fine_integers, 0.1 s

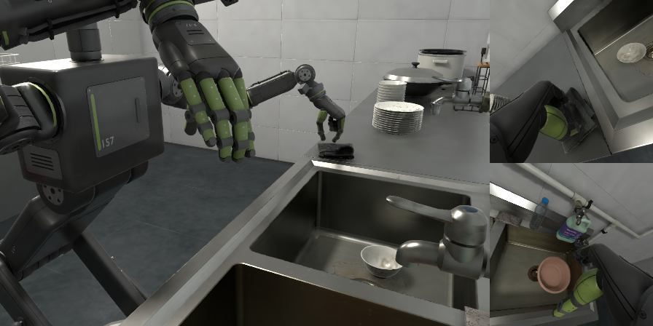R 460 -207 1109, 0 0 -100, 91 -42 0, 96, tips 15 -12 123, 21 106 124, 4 106 125, -13 107 122, -28 104 102. L 387 624 867, -6 0 -100, -99 -12 6, 10, tips 15 -28 124, 16 -64 124, 6 -44 73, -10 -40 66, -22 -39 59. Camera 702 -600 1248, -43 83 -35, 89 45 -1
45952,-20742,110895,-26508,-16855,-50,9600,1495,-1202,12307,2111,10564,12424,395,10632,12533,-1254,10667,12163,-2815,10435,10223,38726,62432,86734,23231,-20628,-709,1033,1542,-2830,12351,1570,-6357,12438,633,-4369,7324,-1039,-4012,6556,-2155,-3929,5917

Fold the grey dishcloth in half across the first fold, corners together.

45964,-20753,110891,-26505,-16849,-52,9600,1492,-1200,12307,2112,10562,12425,393,10631,12533,-1256,10666,12164,-2816,10434,10224,38459,61274,85676,21553,-22214,-741,528,1536,-2979,12307,1563,-6383,12395,633,-4362,7294,-1044,-4012,6546,-2124,-3926,5900
